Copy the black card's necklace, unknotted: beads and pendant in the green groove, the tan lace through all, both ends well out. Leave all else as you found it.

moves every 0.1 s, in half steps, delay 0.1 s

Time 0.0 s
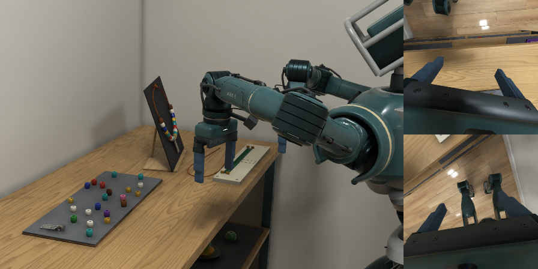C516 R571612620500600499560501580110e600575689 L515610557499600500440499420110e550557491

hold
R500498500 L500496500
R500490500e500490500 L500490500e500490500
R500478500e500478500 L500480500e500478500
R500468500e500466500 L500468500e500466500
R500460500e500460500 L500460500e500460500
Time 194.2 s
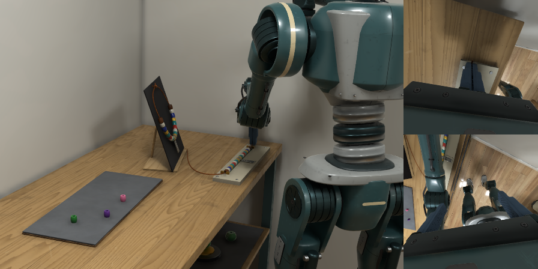C516 R577559657499600499597501525110e641522692 L553641724506598518594500466001e544593639

L510498528529500489500e510520474
L510498528529500489500e522520474
L513500531529498489500
L513504533527498492500
L516506545517500494500
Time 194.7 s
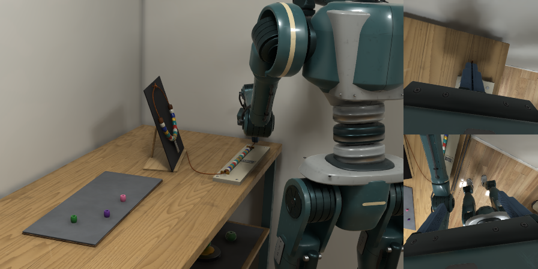C516 R577559657499600499597501525110e641522692 L556640732516589544594500467001e548597633

L521508554
L521506554
L516506545501500501515
L509504525
L502500507500500500500
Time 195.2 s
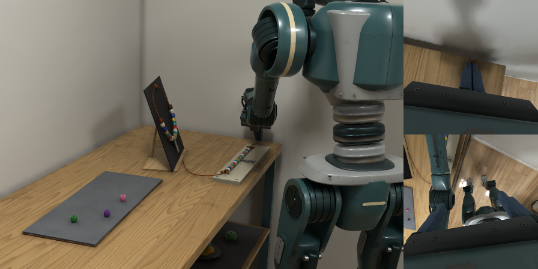C516 R577559657499600500597501525110e641522692 L561642745518585550594500466001e550590642

L500500500
hold
hold
hold
hold
L498470496500500500512
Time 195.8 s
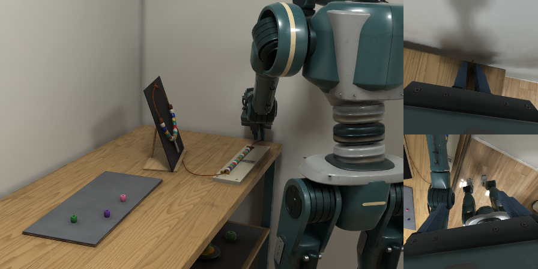C516 R577559657499600500597501525110e641522692 L561642746518585550594500466016e550589643

L497438494500500500540
L499406499500500500540
L500394503500500500536e495488512
L500402506e495484517
L500432503e496486516
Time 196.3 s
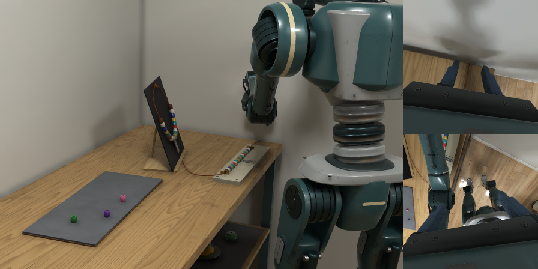C516 R577559657499600499597501525110e641522692 L561624746518584550594500467051e550589643

L503464503
hold
L500500500
hold
L498500496
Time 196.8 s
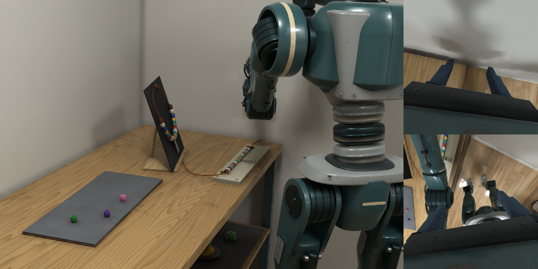C516 R577559657499600499597501525110e641522692 L561615746518585550594500466069e549587645

L493502469499504501500
L485504437499506501500
L476506402499510501500
L471506381499514501500e474564413
L467506371497518503500e467556406
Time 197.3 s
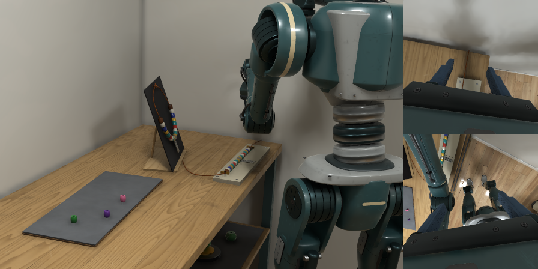C516 R577559657499600499597501525110e641522692 L557615730520585549592501461069e548595636

L465506370496520504500e465546405
L464506371496522504500e462538405
L461508371496524504500e459530403
L454508373496526504500e454520403
L451508373496530504500
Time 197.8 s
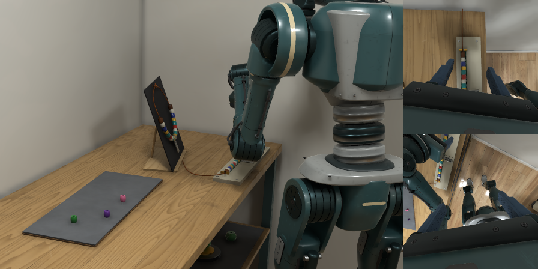C516 R577559657499600499597501525110e641522692 L548617696525587543583504444069e538607610

L445508373495534506500
L441506375493536507500e425486398
L439508378493540507500e388458388
L433508378495544509500e384438384
L429506380495548509500e395420387
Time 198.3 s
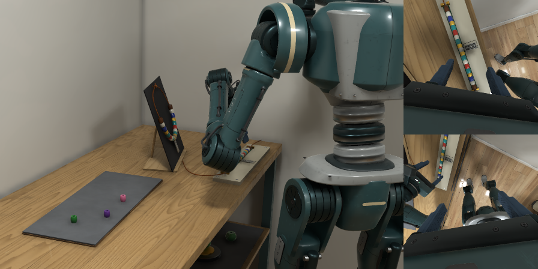C516 R577559657499600499597501525110e641522692 L533619663531591529560506420069e519605582

L427506381492552509500e422416396
L423506386493552510500e451422409
L422508387493554510500e473432418
L419508387492556512500
L419506393492556512500e477418430
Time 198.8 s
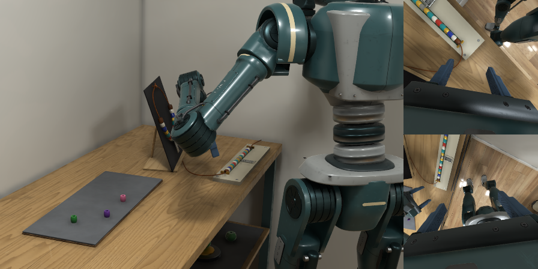C516 R577559657499600499597501525110e641522692 L513620632531595509514505401069e502585555

L434504412493546510500e482426446
L452504437495532509500
L475504468496516504500
L491502489499506501500
hold
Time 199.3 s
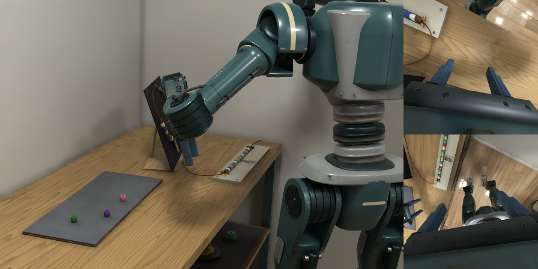C516 R577559657499600499597501525110e641522692 L500621615526597496483500401069e499571543

hold
hold
hold
hold
hold
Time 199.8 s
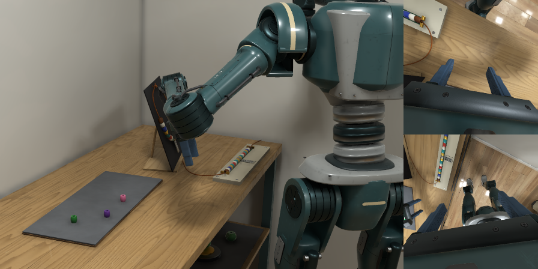C516 R577559657499600499597501525110e641522692 L500621615526597496483500401069e499571543

hold
hold
hold
hold
hold
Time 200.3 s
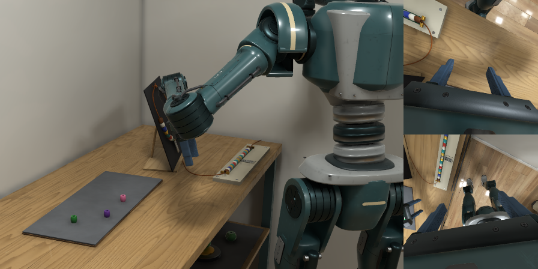C516 R577559657499600500597501525110e641522692 L500621615525597496483500401069e499571543

done
